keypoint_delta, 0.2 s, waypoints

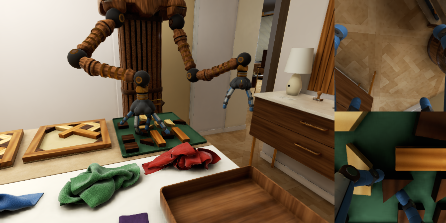R -126 434 960, 0 100 0, -42 0 -91, 38, tips 0 -29 179, 145 0 158, 0 29 178, -145 0 158. L 465 349 1193, 0 100 0, -90 0 -43, 195, tips 0 110 179, 110 0 179, 0 -110 179, -110 0 179. Base. Camera 466, 0 32 95, 100 -1 0

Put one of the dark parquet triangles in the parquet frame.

R499498500494500485508500514t500511494i492500506m500485493r508500507 L500500500 B500500500
